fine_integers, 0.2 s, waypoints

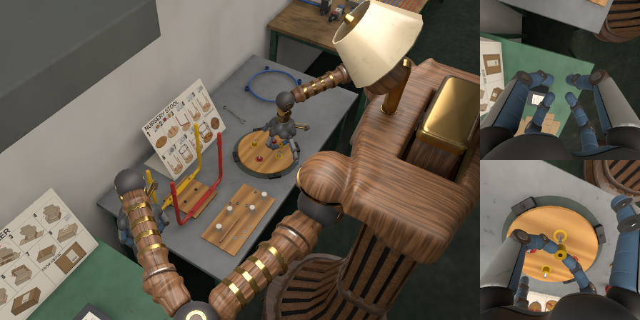R 492 -351 92, 0 0 -100, 42 91 0, 17, tips 0 -18 162, 123 0 172, 0 18 162, -127 0 170. L 539 484 389, 0 0 -100, -50 -87 0, 39, tips 0 30 179, 30 0 179, 0 -29 179, -29 0 179. Base. Camera -85 923 1579, 35 -56 -75, -84 -54 1
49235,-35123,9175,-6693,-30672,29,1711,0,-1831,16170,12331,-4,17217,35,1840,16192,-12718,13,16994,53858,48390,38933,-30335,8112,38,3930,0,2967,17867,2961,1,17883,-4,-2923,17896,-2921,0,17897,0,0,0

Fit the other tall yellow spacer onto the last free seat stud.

49240,-35132,9173,-6657,-30637,51,288,0,-1319,15710,12515,-4,17096,137,746,15415,-12948,13,16815,53856,48463,38906,-30340,8114,38,3909,0,2935,17920,2982,1,17918,-4,-2961,17912,-2960,0,17913,-22,3,11
